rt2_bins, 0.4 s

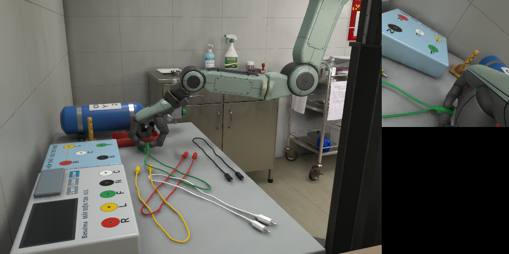R 665 -13 17, 10 1 -100, 98 -19 9, 1, tips 23 40 129, 25 68 131, 8 53 80, -13 50 71. Base. Camera 679 1000 385, -15 -95 -29, -99 15 0

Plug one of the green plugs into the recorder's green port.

0 107 125 117 128 129 140 255 128 129 128 128 126 127 128 129 125 128 129 126 128 128 128
